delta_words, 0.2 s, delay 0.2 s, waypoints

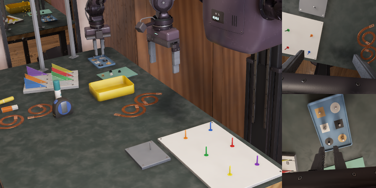R -235 741 2036, -1 100 0, 96 1 27, 19. L 41 563 1403, 0 100 0, -57 0 82, 110. Base. Camera 811, -2 43 90, 100 6 0

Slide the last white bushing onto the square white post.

R right 44 near 89 tipaway 0 L right 0 tipaway 0 B500500499
